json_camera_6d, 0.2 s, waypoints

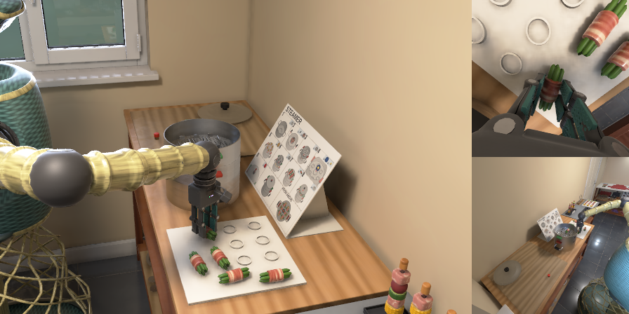R -92 204 1528, -3 89 45, -71 30 -63, 31. Base. Camera 927, 3 -89 -45
{"arm": {"position": [-0.092, 0.204, 1.528], "rotation": [0.702, 0.341, -0.626, -0.712, 0.302, -0.634], "gripper": 0.031}, "base": [0.000, 0.000, 0.000]}

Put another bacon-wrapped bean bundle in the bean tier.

{"arm": {"position": [-0.091, 0.167, 1.512], "rotation": [0.702, 0.340, -0.626, -0.712, 0.303, -0.634], "gripper": 0.029}, "base": [0.000, 0.000, 0.000]}
